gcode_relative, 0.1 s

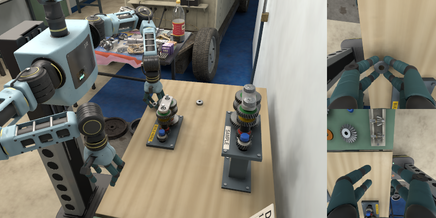R 322 -384 166, 0 0 -100, -100 5 0, 43, tips 19 -30 131, 19 29 131, -19 30 131, -19 -30 131. L 337 186 27, 0 0 -100, 100 -6 0, 9, tips 19 12 130, 19 -13 131, -19 -12 130, -19 12 130. Base. Camera 633 -892 828, -18 78 -60, 98 19 -5

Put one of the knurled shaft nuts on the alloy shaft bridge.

T2 G91 G1 X3.7 Y-4.2 Z18.1 A0.0 B0.0 C5.2 S0.0
